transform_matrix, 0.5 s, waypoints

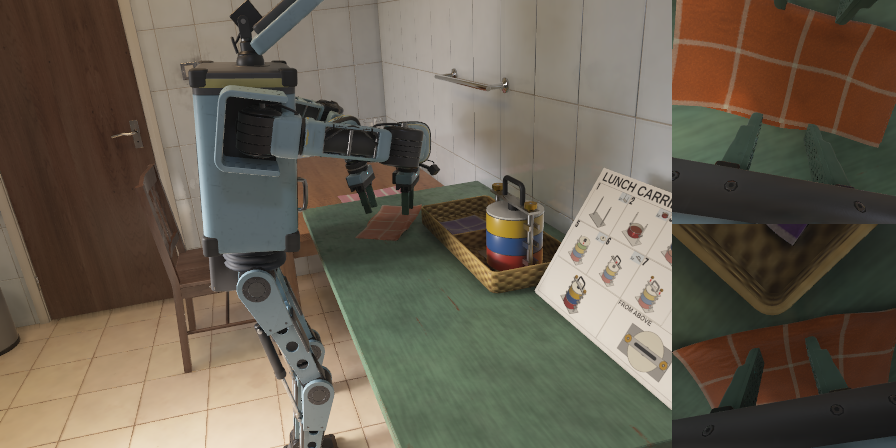R 412 58 909, -6 3 -100, -50 -86 1, 45. L 310 120 910, 20 -11 -97, -51 -86 -1, 45. Base. Camera -7 -1455 1482, 12 93 -36, 98 -17 -11
right matrix: 0.862 -0.503 -0.064 0.412 -0.502 -0.864 0.029 0.058 -0.070 0.007 -0.998 0.909; gripper: 0.045
left matrix: 0.834 -0.514 0.201 0.310 -0.501 -0.858 -0.113 0.120 0.230 -0.006 -0.973 0.910; gripper: 0.045
base: 0.000 0.000 0.000

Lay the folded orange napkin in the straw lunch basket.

right matrix: 0.852 -0.520 -0.065 0.412 -0.519 -0.854 0.030 0.059 -0.071 0.008 -0.997 0.878
left matrix: 0.826 -0.527 0.199 0.315 -0.512 -0.850 -0.124 0.119 0.234 0.001 -0.972 0.877
base: -0.001 0.000 0.000
